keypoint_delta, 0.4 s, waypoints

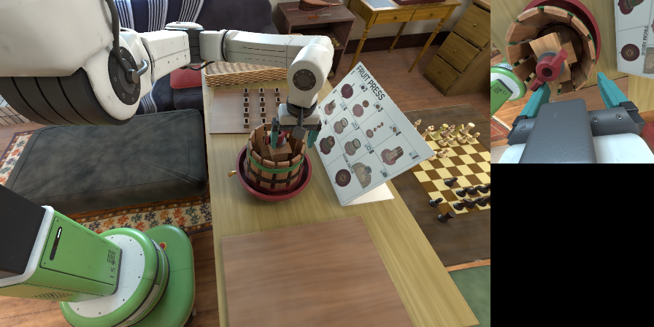R 126 484 412, 0 100 0, 100 0 1, 93. Base. Camera 705, -1 82 57, 100 1 0

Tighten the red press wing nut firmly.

R473501512495499495504499504 B500500500
